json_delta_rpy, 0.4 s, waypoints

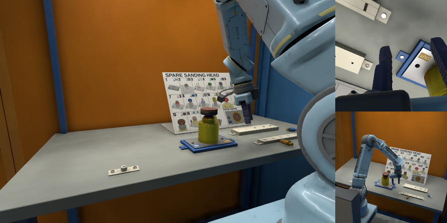R 431 -193 97, -19 -16 -97, -63 78 0, 45. Camera -29 265 229, 93 -31 -18, -32 -95 -1

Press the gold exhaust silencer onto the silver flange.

{"arm": {"position": {"x": -25.6, "y": -75.8, "z": -30.0}, "rotation": {"roll": -4.1, "pitch": 4.8, "yaw": -25.5}, "grip": 0.41}}
